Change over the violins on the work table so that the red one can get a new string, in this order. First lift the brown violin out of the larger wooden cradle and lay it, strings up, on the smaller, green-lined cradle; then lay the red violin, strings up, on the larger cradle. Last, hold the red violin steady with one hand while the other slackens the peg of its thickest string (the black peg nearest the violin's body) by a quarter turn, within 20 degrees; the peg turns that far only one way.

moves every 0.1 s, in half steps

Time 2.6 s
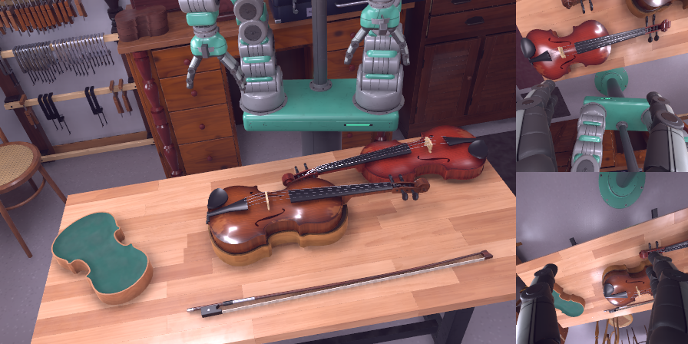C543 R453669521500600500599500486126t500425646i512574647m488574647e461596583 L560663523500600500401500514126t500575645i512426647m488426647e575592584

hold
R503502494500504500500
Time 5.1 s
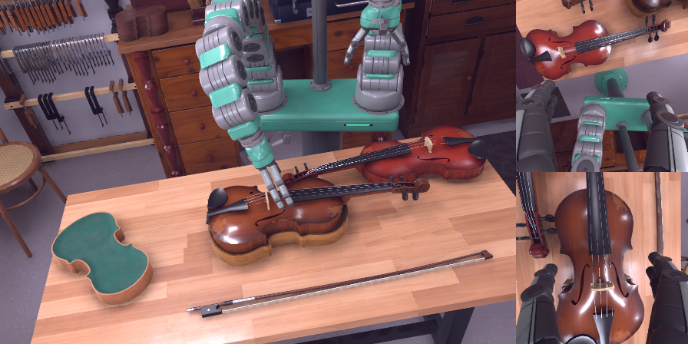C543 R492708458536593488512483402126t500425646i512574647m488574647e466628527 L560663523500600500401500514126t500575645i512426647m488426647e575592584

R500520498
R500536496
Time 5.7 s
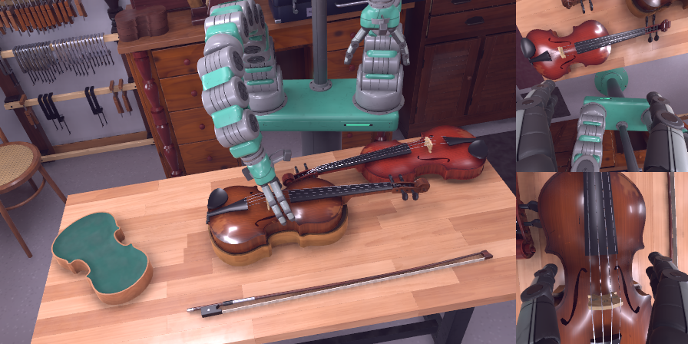C543 R491722457537592488513483402126t500425646i512574647m488574647e465634524 L560663523500600500401500514126t500575645i512426647m488426647e575592584

R500542500
R500530500
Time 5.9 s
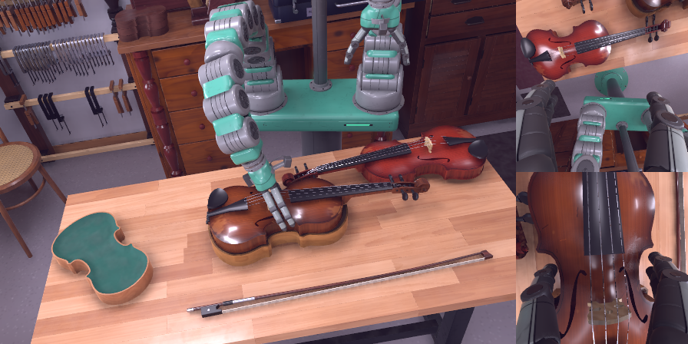C543 R491727457537592488513483402126t500425646i512574647m488574647e465636522 L560663523500600500401500514126t500575645i512426647m488426647e575592584

R500518500
hold
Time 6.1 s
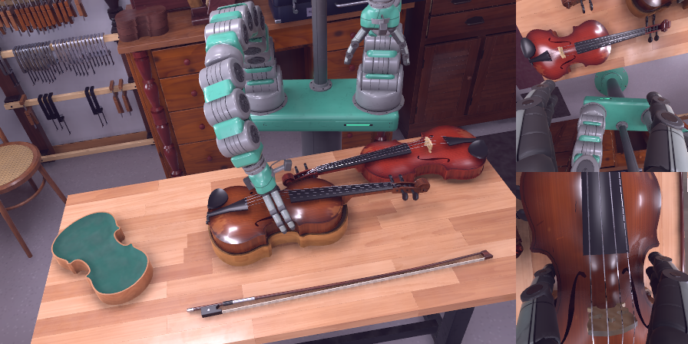C543 R491729456537592488513482402126t500425646i512574647m488574647e465637522 L560663523500600500401500514126t500575645i512426647m488426647e575592584

R500504502
hold
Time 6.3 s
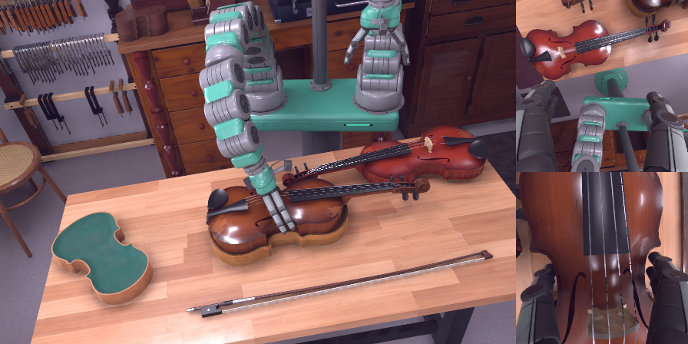C543 R491729456536592488513482402126t500425646i512574647m488574647e465637522 L560663523500600500401500514126t500575645i512426647m488426647e575592584

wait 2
Rt500504500i500496500m500495500
Rt500505500i500495500m500499500
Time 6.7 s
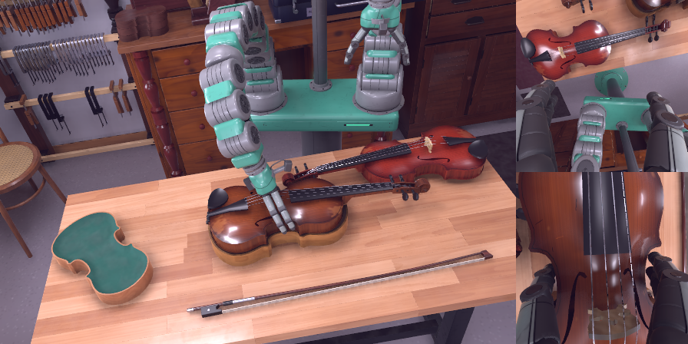C543 R491729457536592488513482402126t500427646i512572647m488572647e465637522 L560663523500600500401500514126t500575645i512426647m488426647e575592584

hold
Rt500504500i500501500m500502500
Rt500506502i500494502m500493502
Rt500517504i500485504m500484504
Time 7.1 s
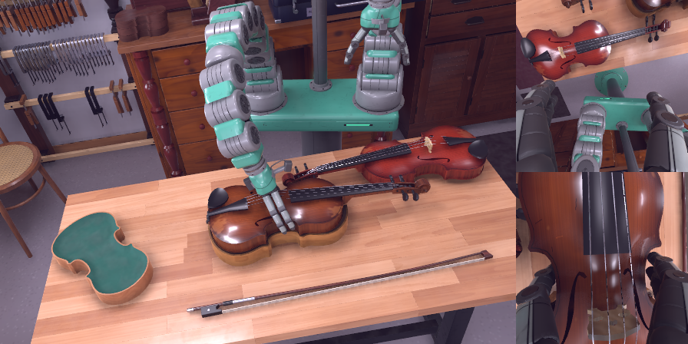C543 R491729457536592488513483402125t500430646i512572646m488573647e465637522 L560663523500600500401500514126t500575645i512426647m488426647e575592584

Rt500527505i500475505m500476505
Rt500527504
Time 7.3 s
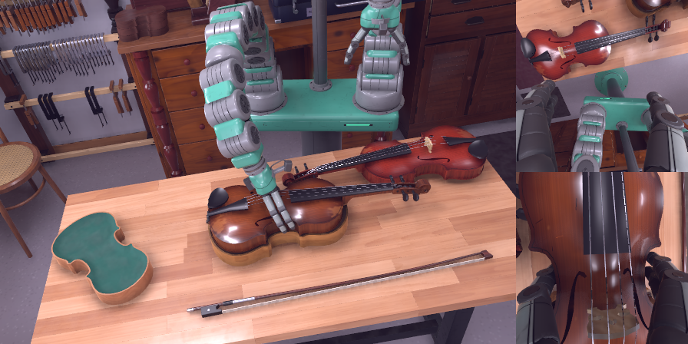C543 R491729457536592488513483402120t500432646i512569647m488568647e465637522 L560663523500600500401500514126t500575645i512426647m488426647e575592584

R500500500t500528504i500476504 L500500500500504500500
Ri500476504m500482503 L502502498500512500500
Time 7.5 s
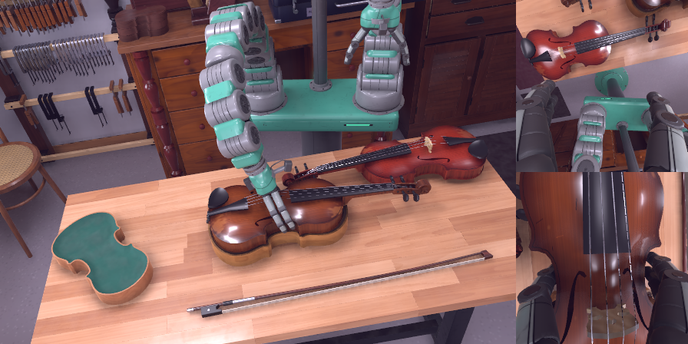C543 R491729457536592489513483402119t500432647i512569647m488567648e465637522 L560663523500600500401500515126t500575645i512426647m488426647e575592584

R500496500 L506506497500522500500
R500488502 L510512495500540500500
